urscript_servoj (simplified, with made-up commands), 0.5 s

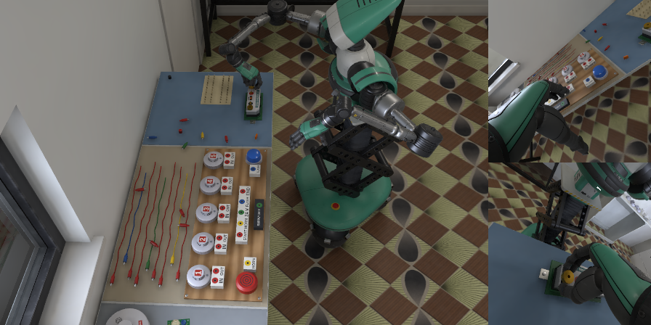R joints 102 46 -98 85 127 -98 -110, 456 -191 69, 0 0 -100, -86 51 0, 28, tips 16 26 124, 24 68 125, 6 69 125, -10 42 57, -22 41 52. L joints 99 110 -59 128 106 -77 7, 359 375 245, 0 0 -100, -97 26 0, 96, tips 15 12 123, 21 -106 124, 4 -106 125, -13 -107 122, -28 -104 102. Torso joints 218. Base. Camera 788 1503 1563, -10 -63 -77, -98 20 -4
right: servoj([1.7830, 0.8021, -1.7039, 1.4752, 2.2248, -1.7183, -1.9254])
right: rq_move(181)
right: set_thumb([0.016, 0.026, 0.124])
right: set_index([0.024, 0.068, 0.125])
right: set_middle([0.006, 0.069, 0.125])
right: set_ring([-0.010, 0.042, 0.057])
right: set_little([-0.022, 0.041, 0.052])
left: servoj([1.7329, 1.9213, -1.0318, 2.2402, 1.8424, -1.3493, 0.1260])
left: rq_move(0)
left: set_thumb([0.015, 0.012, 0.123])
left: set_index([0.021, -0.106, 0.124])
left: set_middle([0.004, -0.106, 0.125])
left: set_ring([-0.013, -0.107, 0.122])
left: set_little([-0.028, -0.104, 0.102])
set_torso([0.218])
set_base([0.000, 0.000, 0.0000])

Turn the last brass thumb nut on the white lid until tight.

right: servoj([1.7902, 0.6757, -1.7178, 1.4246, 2.1118, -1.9101, -2.2515])
right: rq_move(177)
right: set_thumb([0.016, 0.025, 0.124])
right: set_index([0.024, 0.069, 0.125])
right: set_ring([-0.010, 0.042, 0.063])
right: set_little([-0.022, 0.040, 0.056])
left: servoj([1.7324, 1.9220, -1.0334, 2.2386, 1.8433, -1.3482, 0.1240])
